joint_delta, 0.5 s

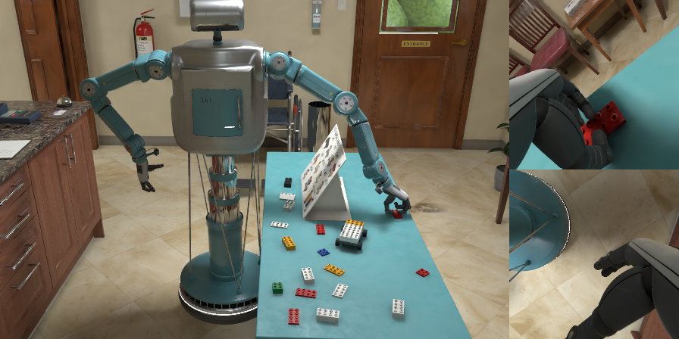R joints -14 74 -61 118 -138 46 -96, -3 -303 767, -73 41 -55, 45 -33 -83, 96, tips 15 -12 123, 21 106 124, 4 106 125. L joints 30 65 -94 47 49 -30 127, 214 725 721, 0 0 -100, 10 -99 0, 9, tips 17 -29 106, 18 -62 107, 6 -44 74. Torso joints 387. Base. Camera 2030 244 1707, -91 -5 -40, -5 100 0

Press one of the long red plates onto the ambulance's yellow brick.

Rt500500500i500500500m500500500 L534638525700456422518491t500494498i501504498m500500495 B500500500
